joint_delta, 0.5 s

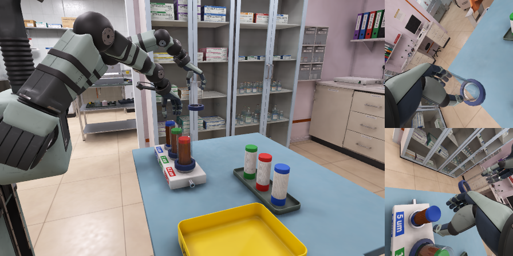R joints 146 -14 44 85 18 -22 -10, 511 134 201, 0 -1 -100, 81 58 -1, 54, tips 13 6 104, 17 73 106, 4 73 105, -10 73 102. L joints 131 16 51 47 59 -34 -62, 662 207 293, -1 1 -100, -98 21 1, 47, tips 12 -10 105, 17 -70 105, 3 -70 105, -10 -64 102. Torso joints 659. Base. Camera 239 -758 438, 37 88 -31, 92 -39 -1

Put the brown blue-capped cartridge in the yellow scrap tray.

R491486502479498496500499t500500499i500500499m500501500r500500500 L501502502503499504503485t502471493i500518497m500511498r500500500 B500500500
